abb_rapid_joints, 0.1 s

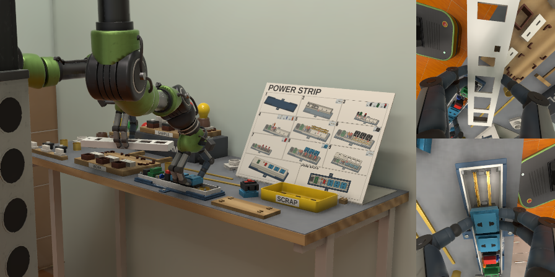R joints -8 -5 86 -25 -47 -140, 480 -200 26, 0 0 -100, -94 35 0, 37, tips 0 -27 129, 12 26 131, -12 27 130. L joints -23 11 81 -24 -59 -141, 565 52 107, -1 0 -100, 99 16 -1, 51, tips 0 33 145, 12 -35 146, -12 -35 146. Torso joints 779. Base. Camera -957 -877 444, 90 40 -18, 40 -92 0
T_ROB_R: MoveAbsJ [-7.9,-5.2,85.7,-24.9,-46.8,-139.9], vmax, fine, tool0;
T_ROB_R: g_MoveTo 36.8;
T_ROB_R: Set_thumb [0.0,-27.2,129.0];
T_ROB_R: Set_index [11.5,26.4,130.7];
T_ROB_R: Set_middle [-11.5,26.9,130.4];
T_ROB_L: MoveAbsJ [-23.4,11.0,80.6,-23.8,-59.0,-140.7], vmax, fine, tool0;
T_ROB_L: g_MoveTo 51.2;
T_ROB_L: Set_thumb [0.0,33.0,144.7];
T_ROB_L: Set_index [11.5,-35.2,146.2];
T_ROB_L: Set_middle [-11.5,-35.3,146.2];
Set_torso [778.7];
Set_base [0.0,0.0,0.0];

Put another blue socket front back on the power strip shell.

T_ROB_R: g_MoveTo 22.0;
T_ROB_R: Set_thumb [0.0,-24.7,128.5];
T_ROB_R: Set_index [11.5,23.9,130.2];
T_ROB_R: Set_middle [-11.5,24.9,129.9];
T_ROB_L: g_MoveTo 36.6;
T_ROB_L: Set_thumb [0.0,-1.2,131.1];
T_ROB_L: Set_index [11.5,-5.4,137.8];
T_ROB_L: Set_middle [-11.5,-6.5,138.8];
